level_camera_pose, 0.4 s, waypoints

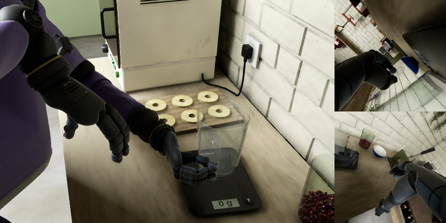R -115 373 464, 0 100 0, 89 0 -46, 83, tips 17 -11 104, 26 92 107, 7 92 107. L 99 544 586, 98 1 -22, 22 -9 97, 3, tips 18 -29 105, 26 -47 106, 7 -47 106. Camera 655, 1 56 83, 100 -1 0
R471593366500600500589500454083t500500500i500500500m500500500 L525636397598501478522491597003t500500500i500500500m500500500

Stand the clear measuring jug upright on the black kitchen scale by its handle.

L524641396598501478522491597000t504465481i500523484m500514493
